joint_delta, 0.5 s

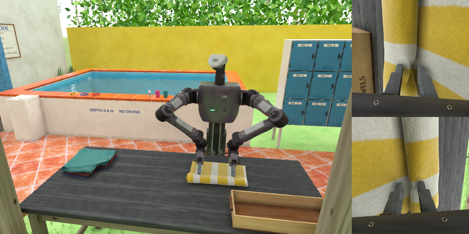R joints 82 27 -135 120 -34 -75 73, 410 -109 32, 73 0 -68, 68 0 73, 24. L joints 82 28 -135 121 -35 -76 73, 407 111 34, 73 0 -68, -68 0 -73, 24. Torso joints 765. Base. Camera 1750 -44 898, -93 -15 -34, -16 99 -1

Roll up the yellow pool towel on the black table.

R350632809540200609503509 L348629807537207606506510 T502 B500500500
